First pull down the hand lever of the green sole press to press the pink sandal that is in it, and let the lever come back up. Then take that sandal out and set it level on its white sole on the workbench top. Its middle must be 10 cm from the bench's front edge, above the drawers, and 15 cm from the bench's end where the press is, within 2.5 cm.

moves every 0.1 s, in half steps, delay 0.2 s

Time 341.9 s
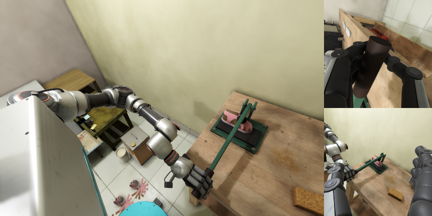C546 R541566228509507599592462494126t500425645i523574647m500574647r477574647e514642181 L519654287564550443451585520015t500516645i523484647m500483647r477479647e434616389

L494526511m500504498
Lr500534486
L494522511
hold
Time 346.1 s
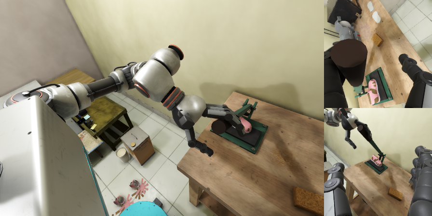C546 R541567228509507599592462494126t500425645i523574647m500574647r477574647e514642181 L531580301569557456429565473080t500549645i523452647m500451646r477448646e456587391

L527424559485476508500
L524432558488478505500m500501500r500516499
L516442555490480501500
L507450547490482501500r500516499
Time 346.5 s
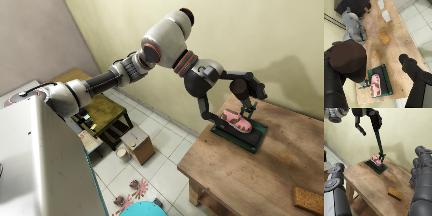C546 R542567228509507599593463494126t500425645i523574647m500574647r477574647e514642182 L540564311570558459429557458080t500550645i523452647m500452647r477449647e459578390

L489452542491484502500
L473454536493488504500r500503500
L460456543494490502500r500492500
L452462558497494503500r500489501e461488529
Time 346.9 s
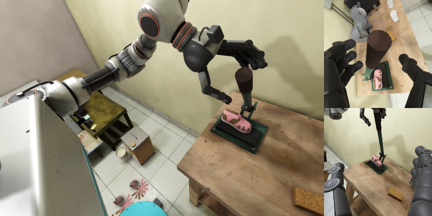C546 R541566228509507599592462494126t500425645i523574647m500574647r477574647e514642182 L538553321573558463432552448080t500550645i523452647m500452647r477464646e457572393

Re500500500 L466490580497496503500e451516532
L489522597494498502500r500495500
L510544600491498505500
L521558594489498509500
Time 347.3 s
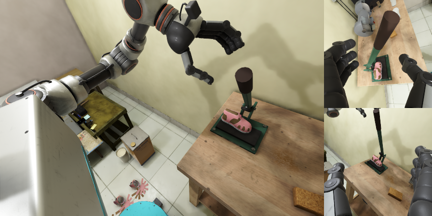C546 R540566228509507599592462494126t500425645i523574647m500574647r477574647e514642182 L531551337573558463433549444080t500550645i523452647m500452647r477453647e446575400

L524570582488498511500
L523574575487496509500
L522580571485496510500
L524586567484496512500
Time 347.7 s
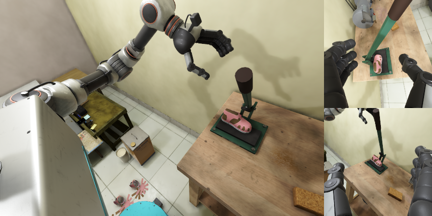C546 R541566228509507599592462494126t500425645i523574647m500574647r477574647e514642181 L536565356569559459431539439080t500550645i523452647m500452647r477452647e437586402

L529592560484496512500
L526594554484496512500
L525596550484496512500
L524596546484496512500
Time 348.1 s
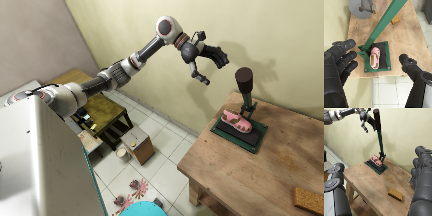C546 R541566228509507599592462494126t500425645i523574647m500574647r477574647e514642182 L542585370565559452430524433080t500550645i523452647m500452647r477452647e434596401

L523600541484494512500
L523602538485494510500
L522602534487496509500
L521602530489496509500
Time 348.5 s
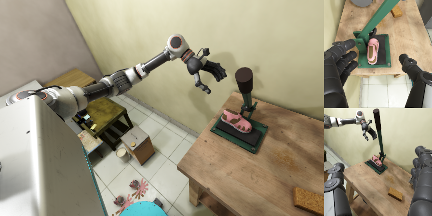C546 R541566228509507599592462494126t500425645i523574647m500574647r477574647e514642182 L547607379562558447430509429080t500550645i523452647m500452647r477452647e435604397

L520596525491498508500
L517586522494498505500
L512572516
L508552509
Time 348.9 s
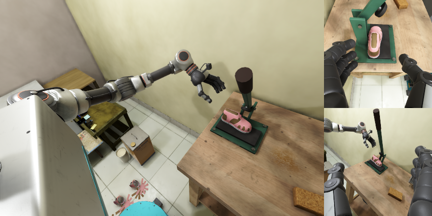C546 R541566228509507599592462494126t500425645i523574647m500574647r477574647e514642182 L551628385559557443431499428080t500550645i523452647m500452647r477452647e439609391

L504528505
hold
hold
hold
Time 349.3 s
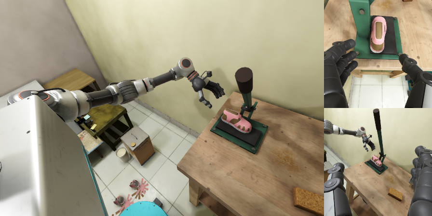C546 R541566228509507599592462494126t500425645i523574647m500574647r477574647e514642182 L552636386559557443431499427080t500550645i523452647m500452647r477452647e440610390

L509504492t500497500i500503500m500503500r500503500
L521512482t500495500i500505500m500505500r500505500
L529520472500502500500m500505500r500505500
L535526467i500505500m500505500r500505500
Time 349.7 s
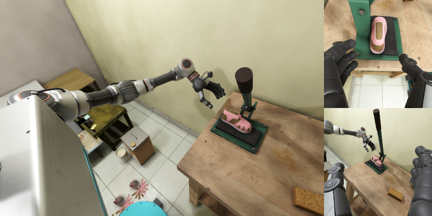C546 R541566228509507599592462494126t500425645i523574647m500574647r477574647e514642182 L554637384559557443431499427076t500548645i523454647m500454646r477455647e442611388

L536530466t500498500i500505500m500505500r500505500
L533532465t500498500
L529530469t500496500i500503500
L527528473t500496500
